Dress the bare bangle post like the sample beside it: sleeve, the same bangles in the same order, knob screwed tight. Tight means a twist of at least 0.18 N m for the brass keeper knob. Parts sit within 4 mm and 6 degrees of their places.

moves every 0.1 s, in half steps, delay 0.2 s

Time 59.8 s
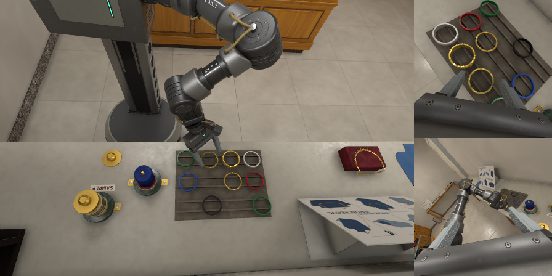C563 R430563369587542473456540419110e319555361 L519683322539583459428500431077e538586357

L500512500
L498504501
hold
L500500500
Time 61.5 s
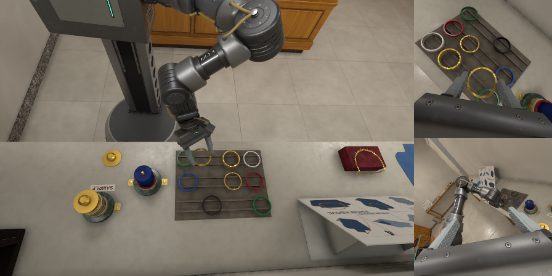C563 R430563369587542473456540419110e319555361 L509670317531583453417500445065e535577357

L393474459500534500497
L389490457500534500497e440494469
L392502457500532500497e440502469
L398504462500530500497e445508471
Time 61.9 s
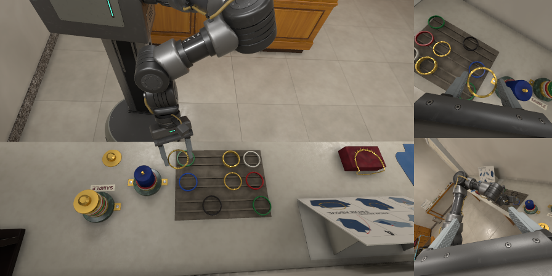C563 R430563369587542473456539419110e319555361 L489659309519582447406500467065e526570354

L422504471498522501497e458512478
L449504482498514501497e476508486
L474502490500508503497e488504495
L492500496501504502497
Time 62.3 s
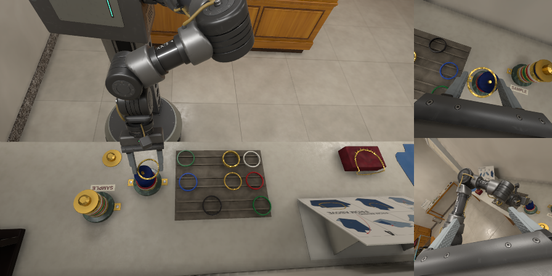C563 R429563369587542473456540419110e319555361 L468660301508583444401501487065e514571347

L499500498500500500497
L500500500498500501497
L500500500498500501497
L500500500500500500497
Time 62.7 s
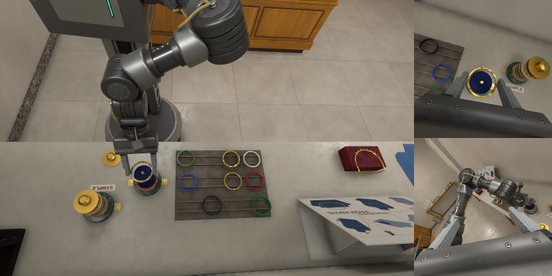C563 R430563369587542473456540419110e319555361 L465660299506583444400500490065e513572347

L500500500500500500497
L500500500500500500497
L501500502500500500497
L501506502500500500497
L501514502500500500497
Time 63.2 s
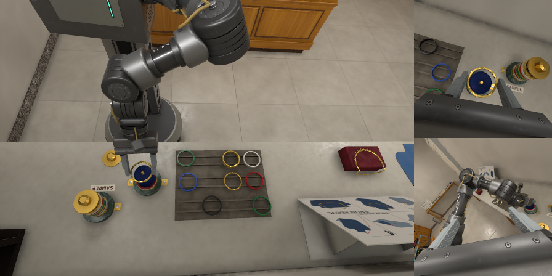C563 R430563369587542473456540419110e319555361 L465660299505583444400500491065e513572347

L501526502500500500497
L500534500500500500497
L500544500500500500497
L500552500500500500497
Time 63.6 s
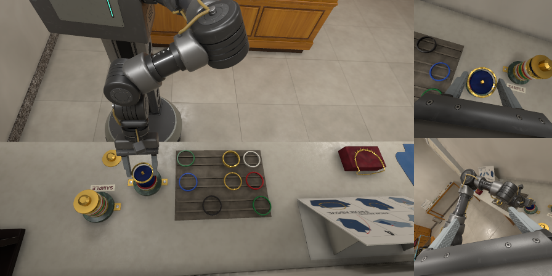C563 R430563369587542473456540419110e319555361 L465664299505583444400500491065e513574346

L500556500
L500552500
L498538501
L498520501500500500517
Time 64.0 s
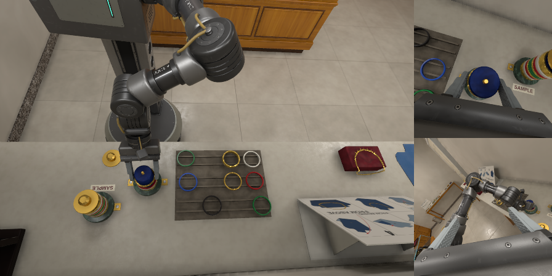C563 R430563369587542473456540419110e319555361 L465675299505583444400500490065e512582344

hold
hold
L501500502
hold
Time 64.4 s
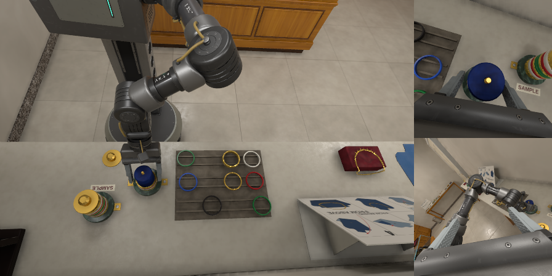C563 R430563369587542473456540419110e319555361 L465679299505583444400500490082e512586343

hold
hold
hold
L497488515
L500476534500500500495e494474502
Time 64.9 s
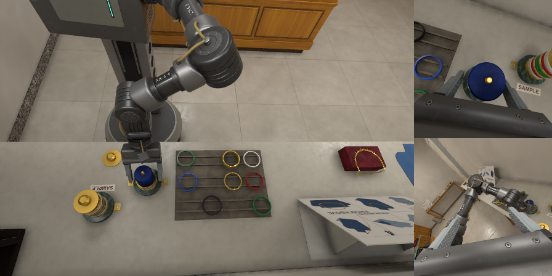C563 R430563369587542473456540419110e319555361 L465679299505583444400500490082e512586343

L508468553e504464507
L524466563e513464513
L553478555502498499500
L581494542502496499500
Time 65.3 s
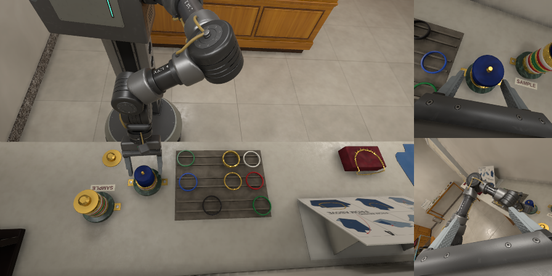C563 R430563368587542473456540419110e319555361 L465675306505583444400500490077e512582344

L594506532502494499500
L594510529
L585518531501496502500
L570526531501496502500e585546552
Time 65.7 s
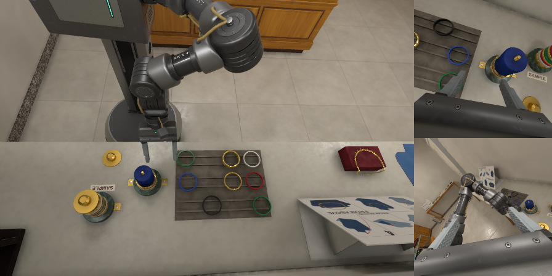C563 R430563369587542473456540419110e319555361 L479673316507583444401500488077e525580350

L549526525e556540537
L530522514502498499500e531528521
L514514507
L504506505
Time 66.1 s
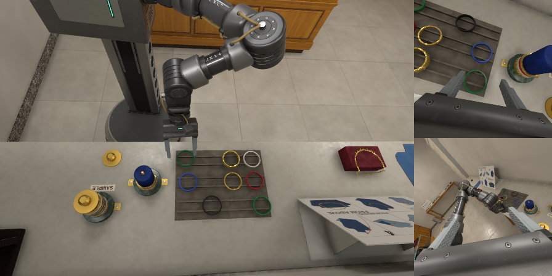C563 R430563369587542473456539419110e319555361 L494677322508583445401500486077e542587361

hold
L501500502
hold
hold
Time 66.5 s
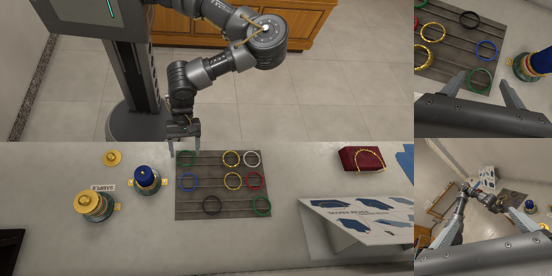C563 R430563369587542473456540419110e319555361 L496679323508584446401500485077e544589362

hold
hold
L502518496
L504534492
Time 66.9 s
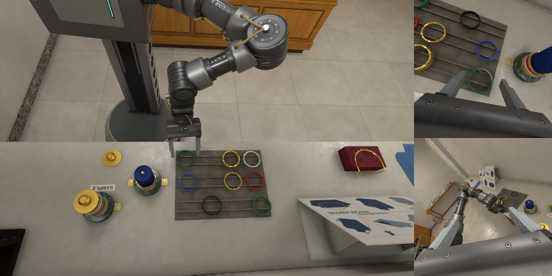C563 R430563369587542473456540419110e319555361 L496679323508584446401500485077e544590363

L503540495
L502532496
L500522500
L500512500
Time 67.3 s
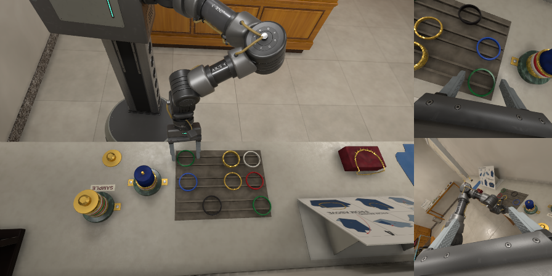C563 R430563369587542473456540419110e319555361 L497686322508584446401500485077e545594363

hold
hold
L498500501
L498500501500500500485
hold
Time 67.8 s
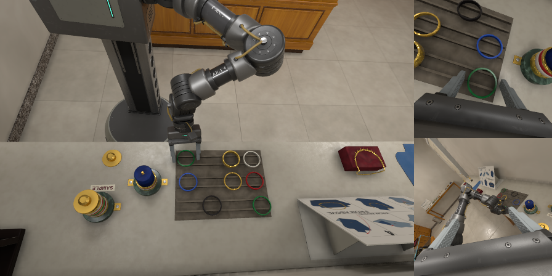C563 R430563369587542473456540419110e319555361 L497688322508584446401500485077e545597363

hold
hold
L500500500
hold
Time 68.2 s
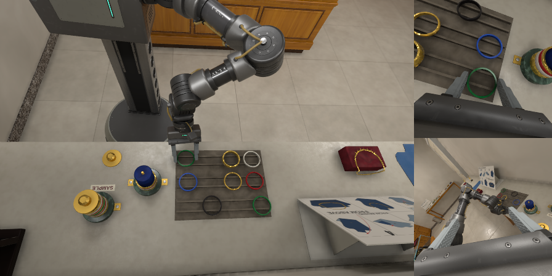C563 R430563369587542473456540419110e319555361 L497688322508584446401500485065e545597363

L500490500
L499470498
L493446495
L488424492e489442496
L480410488500502500500e478428492
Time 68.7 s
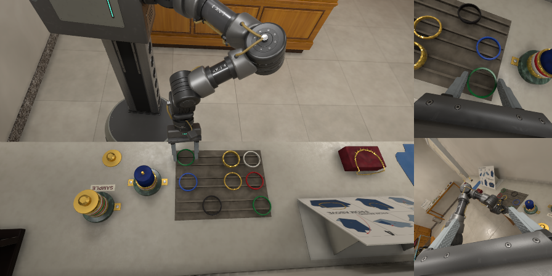C563 R430563369587542473456540419110e319555361 L497684321508584446401500485065e545595363

L473408483500504500500e475422495
L460420473e462434485
L444434461500502500500
L431460451500504500500
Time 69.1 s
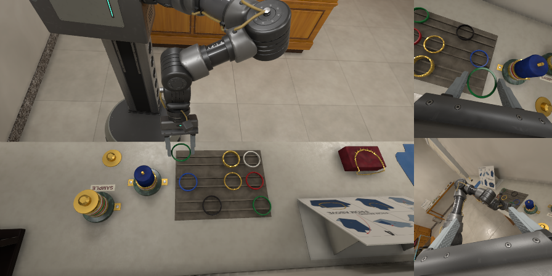C563 R430563369587542473456540419110e319555361 L492666319507584445401500487065e542581362

L421484446
L420502447500502500500
L424506449500502500500
L437506459
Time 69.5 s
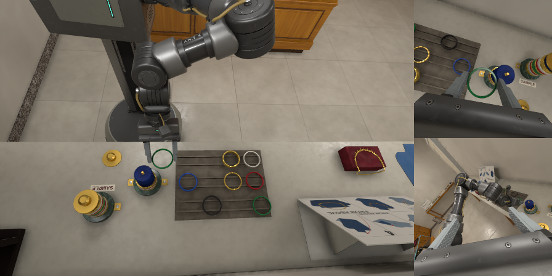C563 R430563369587542473456540419110e319555361 L477659308506584446401500489065e529574354

L456504472
L474502485497502500500
L489500493e489496496
L497500497e494494499
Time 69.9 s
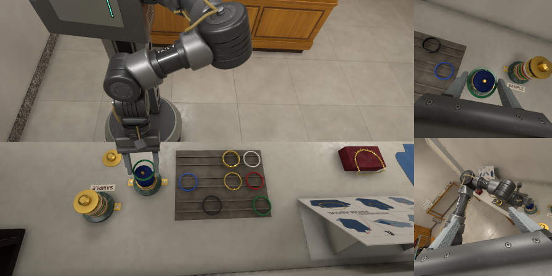C563 R430563369587542473456540419110e319555361 L466660300506584446401500490065e516575347

hold
hold
hold
L500506500
L500514500
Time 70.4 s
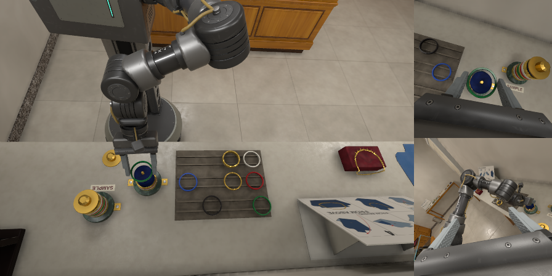C563 R430563369587542473456540419110e319555361 L465660299505583445400500490065e514574346

L500526500
L499534498
L500542500
L500548500
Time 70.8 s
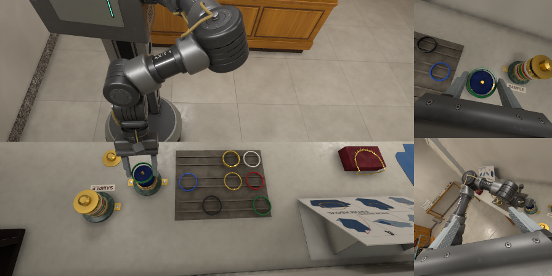C563 R430563369587542473456540419110e319555361 L465664299505583445400500491065e514577346

L500550500
L500548500
L501534502
L500518500501500502517
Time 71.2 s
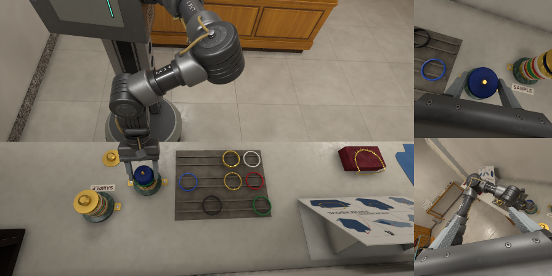C563 R430563369587542473456540419110e319555361 L465674299505583445400500491065e513584344

L500506500
hold
hold
hold
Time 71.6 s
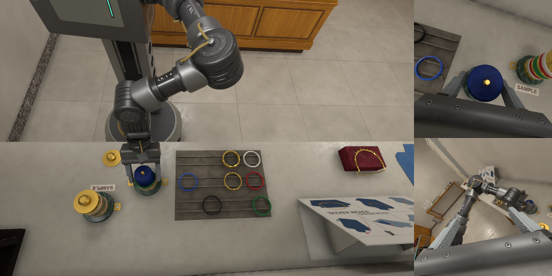C563 R430563369587542473456540419110e319555361 L465678299505584445400500490081e514588343

hold
L499478508
L498454517
L498430525e498442510
L504418530499500498495e503430516
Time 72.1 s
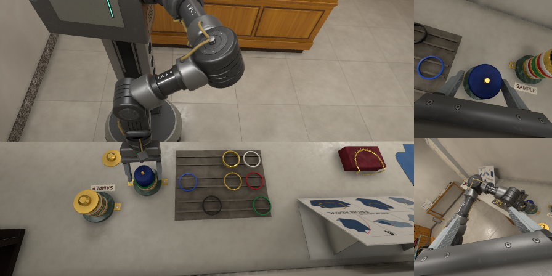C563 R430563368587542473456540419110e319555361 L465675300505583445400500491082e514587344

L537434519499496498500e529446525
L571462501499490498500
L595492483499488498500
L605510473497488500500
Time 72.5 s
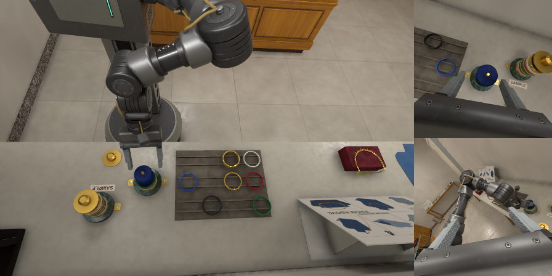C563 R429563369587542473456540419110e319555361 L469661305506583444401500489077e516575347

L606520472497488500500
L606520472497486500500
L602518473497488500500e563522541
L602518473496488498500
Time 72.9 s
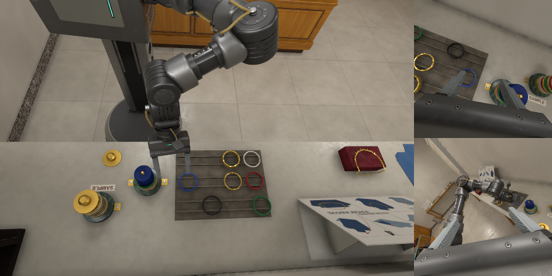C563 R430563368587542473456540419110e319555361 L491663300512582444402500480077e533578355

L604518471496488498500
L602520473497486500500
L604518471497486500500
L602518473496488498500
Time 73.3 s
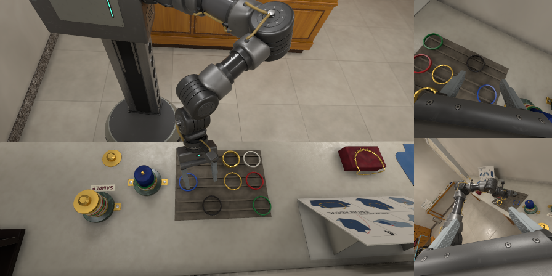C563 R430563369587542473456540419110e319555361 L513667294517581444404500471077e545583364

L602516473496488498500e527518527
L603518474497488500500e522512523
L605520473497488500500
L602522476496488498500
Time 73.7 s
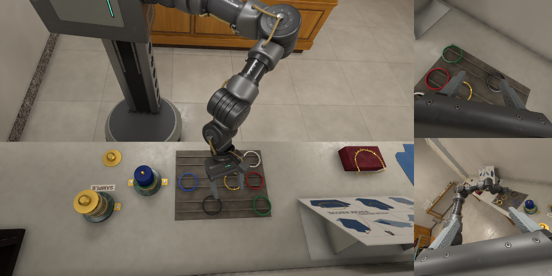C563 R430563369587542473456540419110e319555361 L535671288523580444408500462077e552589371

L596524478496488498500
L588528481497488500500e508534506
L567522486497490500500
L543516493
